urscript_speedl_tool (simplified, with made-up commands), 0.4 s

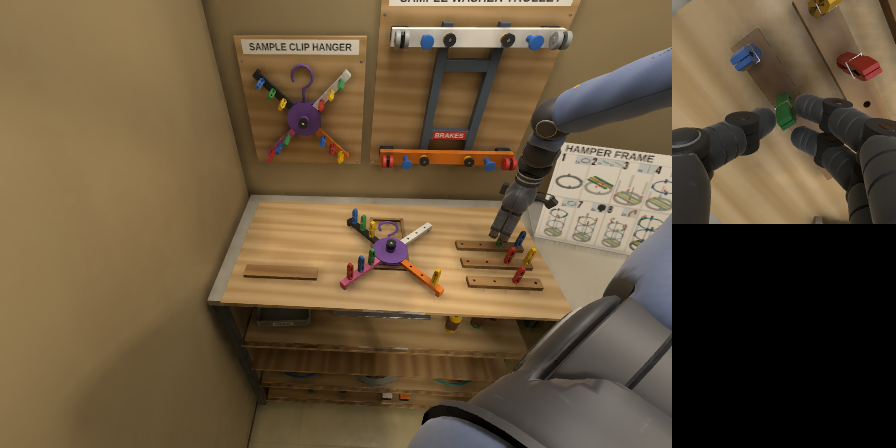R 490 647 675, -1 100 -1, -65 -2 -76, 13, tips 0 -18 177, 15 18 178, -15 17 178. Base. Head -32 41. Camera 1545, -1 67 74, 100 1 0

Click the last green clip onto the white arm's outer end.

speedl(in_tool([0.001, 0.002, 0.009, 0.00, 0.02, 0.01]), a=5)
rq_move(254)
set_thumb([0.000, 0.013, 0.000])
set_index([0.000, -0.013, 0.000])
set_middle([0.000, -0.017, 0.000])
set_base([0.000, 0.000, 0.000])
set_head([0.00, 0.00])
